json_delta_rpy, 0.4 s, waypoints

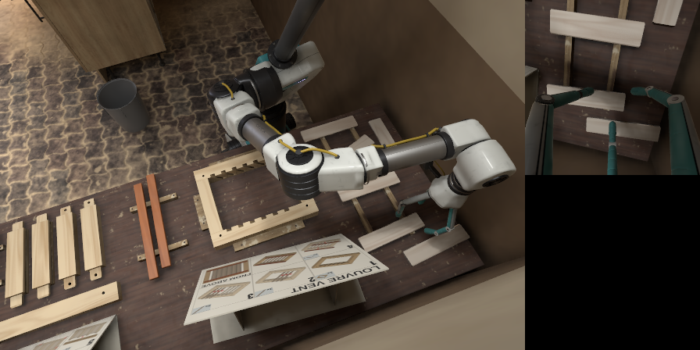R 693 109 57, -4 -10 -99, 50 86 -11, 83, tips 0 -48 200, 41 24 200, -42 24 200. Base. Camera 767 -373 930, -41 17 -89, 48 88 -5

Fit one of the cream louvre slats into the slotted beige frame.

{"arm": {"position": {"x": 75.8, "y": -5.9, "z": -4.1}, "rotation": {"roll": -1.3, "pitch": 1.5, "yaw": 20.9}, "grip": 0.21, "thumb": {"thumb_x": 0.0, "thumb_y": 26.0, "thumb_z": -13.4}, "index": {"index_x": -28.1, "index_y": -15.9, "index_z": -15.7}, "middle": {"middle_x": 29.1, "middle_y": -16.7, "middle_z": -11.1}}}
